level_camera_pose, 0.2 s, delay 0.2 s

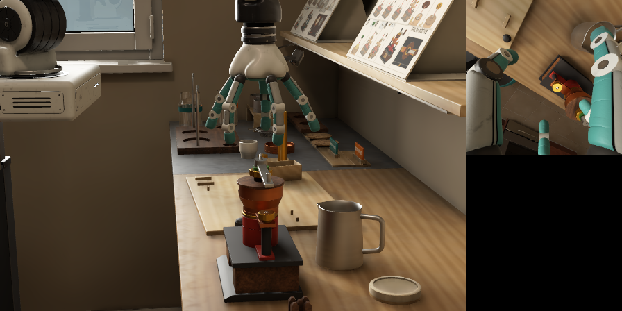R 44 254 1320, 1 100 0, -20 0 -98, 121, tips 0 -69 150, 94 -31 143, 40 55 151, -40 55 150, -94 -31 143. Base. Camera 488, 0 22 97, 100 1 0
R511563580501600500480500402121t500500500i500500500m500500500r500500500l500500500 B500500500

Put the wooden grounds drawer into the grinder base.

R511563580501600500480500402158t500479496i492502504m513518496r488518496l508502503
